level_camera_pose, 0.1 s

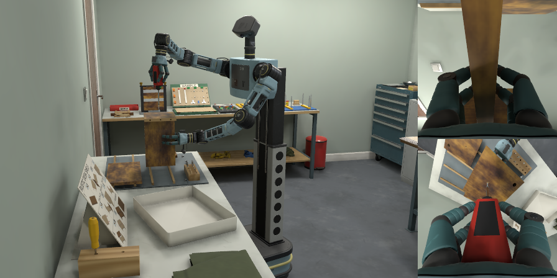R -280 240 2296, -12 98 -13, 73 0 -69, 35, tips 19 -26 129, 19 25 130, -19 25 130, -19 -25 130. L -258 576 2294, -98 -1 -19, 19 -1 -98, 8, tips 19 9 130, 19 -16 130, -19 -16 130, -19 9 130. Base. Camera 759, 0 24 97, 100 0 0
R430560824488598487573500431035t500500500i500500500m500500500r500500500 L436644823402499481519499402008t500500500i500500500m500500500r500500500 B500500500

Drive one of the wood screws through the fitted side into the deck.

R430560824487598487572500431020t500528489i501455472m501456473r501544472 L436644824402498481519499402000t500469479i500547459m500546462r500456456
